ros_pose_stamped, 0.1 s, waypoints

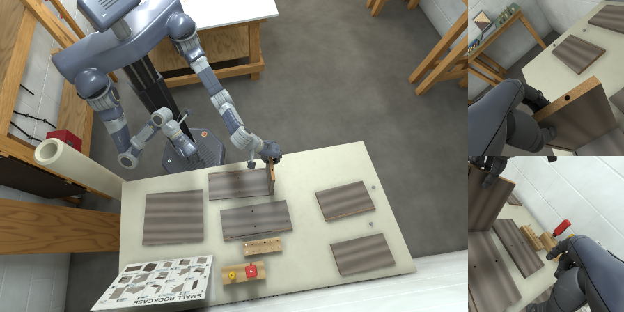R 453 -63 1046, 29 0 -96, 96 0 29, 51, tips 15 2 124, 15 92 126, 7 44 74, -10 40 66, -22 40 59. L 670 175 1015, 6 -1 -100, -61 -79 -3, 12, tips 15 -33 124, 24 -59 125, 6 -59 124, -10 -43 55, -22 -42 50. Base. Camera 928 -154 2031, -35 20 -91, 65 76 -8
right_pose: {position: {x: 0.4526, y: -0.0631, z: 1.0463}, orientation: {x: 0.701, y: 0.698, z: 0.106, w: 0.102}}
right_gripper: {position: 0.0512}
right_thumb: {thumb_x: 0.0151, thumb_y: 0.0018, thumb_z: 0.1241}
right_index: {index_x: 0.0151, index_y: 0.0921, index_z: 0.1256}
right_middle: {middle_x: 0.0065, middle_y: 0.0439, middle_z: 0.0739}
right_ring: {ring_x: -0.0097, ring_y: 0.0400, ring_z: 0.0656}
right_little: {little_x: -0.0217, little_y: 0.0396, little_z: 0.0590}
left_pose: {position: {x: 0.6704, y: 0.1747, z: 1.0147}, orientation: {x: -0.947, y: 0.320, z: -0.029, w: 0.004}}
left_gripper: {position: 0.0118}
left_thumb: {thumb_x: 0.0150, thumb_y: -0.0325, thumb_z: 0.1244}
left_index: {index_x: 0.0239, index_y: -0.0594, index_z: 0.1251}
left_middle: {middle_x: 0.0061, middle_y: -0.0593, middle_z: 0.1245}
left_ring: {ring_x: -0.0103, ring_y: -0.0435, ring_z: 0.0551}
left_little: {little_x: -0.0222, little_y: -0.0422, little_z: 0.0504}
base: {forward: 0.0000, left: 0.0000, turn_left: 0.000}

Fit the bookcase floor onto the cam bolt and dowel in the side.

right_pose: {position: {x: 0.4541, y: -0.0635, z: 1.0461}, orientation: {x: 0.701, y: 0.699, z: 0.104, w: 0.099}}
right_gripper: {position: 0.0514}
right_index: {index_x: 0.0147, index_y: 0.0927, index_z: 0.1256}
right_middle: {middle_x: 0.0065, middle_y: 0.0439, middle_z: 0.0740}
right_ring: {ring_x: -0.0097, ring_y: 0.0399, ring_z: 0.0656}
right_little: {little_x: -0.0213, little_y: 0.0396, little_z: 0.0582}
left_pose: {position: {x: 0.6704, y: 0.1747, z: 1.0147}, orientation: {x: -0.948, y: 0.318, z: -0.024, w: 0.003}}
left_gripper: {position: 0.0164}
left_thumb: {thumb_x: 0.0150, thumb_y: -0.0305, thumb_z: 0.1244}
left_index: {index_x: 0.0238, index_y: -0.0634, index_z: 0.1251}
left_middle: {middle_x: 0.0061, middle_y: -0.0633, middle_z: 0.1245}
left_ring: {ring_x: -0.0097, ring_y: -0.0418, ring_z: 0.0563}
left_little: {little_x: -0.0215, little_y: -0.0413, little_z: 0.0510}
base: {forward: 0.0002, left: 0.0007, turn_left: 0.000}
